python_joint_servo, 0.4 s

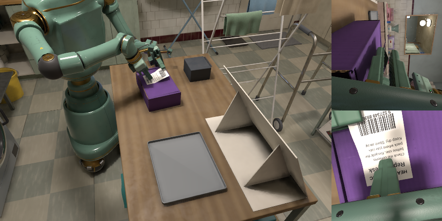R joints 91 28 -84 98 94 -79 43, 561 -26 89, 30 36 -88, 77 -64 1, 0. L joints 24 15 -24 108 49 -32 64, 589 52 101, 78 -63 -4, -13 -23 96, 10. Torso joints 269. Base. Camera 1109 -778 726, -38 63 -68, 86 52 0
right.servo_j([1.584, 0.482, -1.462, 1.711, 1.641, -1.374, 0.755])
right.gripper.move(0.000)
left.servo_j([0.424, 0.256, -0.418, 1.884, 0.863, -0.557, 1.120])
left.gripper.move(0.010)
torso.move(0.269)
base.move(0.000, 0.000, 0.000)

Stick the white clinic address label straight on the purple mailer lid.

right.servo_j([1.577, 0.480, -1.467, 1.707, 1.637, -1.372, 0.753])
left.servo_j([0.370, 0.301, -0.391, 1.967, 0.874, -0.576, 1.144])
